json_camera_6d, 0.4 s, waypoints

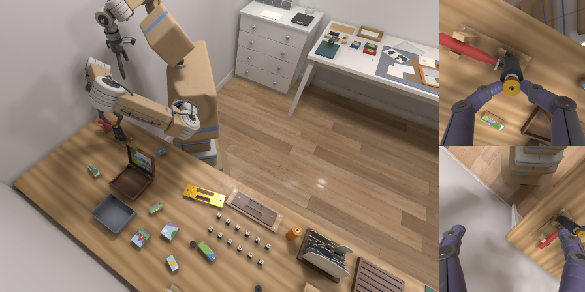R -468 -393 1065, -3 58 81, 15 81 -57, 126, tips 0 -74 146, 0 74 147. L -515 -114 1049, -3 58 81, 100 7 -2, 21, tips 0 19 146, 0 -19 147. Base. Camera 945, 3 -58 -81
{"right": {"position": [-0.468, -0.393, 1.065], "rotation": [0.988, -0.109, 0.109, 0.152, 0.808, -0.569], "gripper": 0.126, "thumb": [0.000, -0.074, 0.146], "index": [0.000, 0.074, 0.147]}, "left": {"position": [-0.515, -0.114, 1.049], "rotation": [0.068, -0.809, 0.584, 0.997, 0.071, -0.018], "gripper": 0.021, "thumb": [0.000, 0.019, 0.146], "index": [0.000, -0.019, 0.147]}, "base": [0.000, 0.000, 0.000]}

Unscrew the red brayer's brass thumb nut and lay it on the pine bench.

{"right": {"position": [-0.468, -0.393, 1.065], "rotation": [0.988, -0.109, 0.110, 0.152, 0.808, -0.569], "gripper": 0.126, "thumb": [0.000, -0.074, 0.146], "index": [0.000, 0.074, 0.147]}, "left": {"position": [-0.515, -0.115, 1.050], "rotation": [0.056, -0.808, 0.586, 0.998, 0.059, -0.013], "gripper": 0.033, "thumb": [0.000, 0.026, 0.146], "index": [0.000, -0.026, 0.147]}, "base": [0.000, 0.000, 0.000]}
